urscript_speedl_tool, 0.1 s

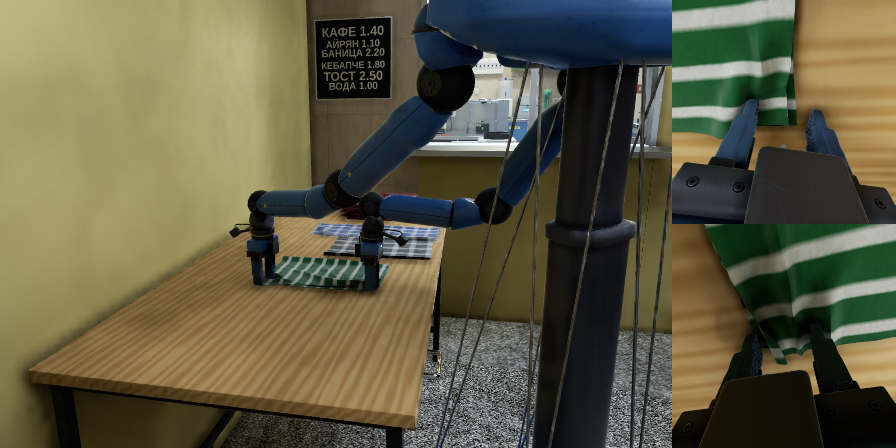R 92 540 1458, 0 100 0, 24 0 97, 50. L -221 540 1511, -1 100 1, -46 0 -89, 50. Base. Camera 1359, 0 25 97, 100 2 0

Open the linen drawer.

speedl(in_tool([0.003, -0.044, 0.002, 0.00, 0.00, 0.00]), a=5) # right
rq_move(120) # right
speedl(in_tool([0.012, 0.035, 0.002, -0.02, 0.03, -0.07]), a=5) # left
rq_move(120) # left
set_base([0.000, 0.000, 0.00])
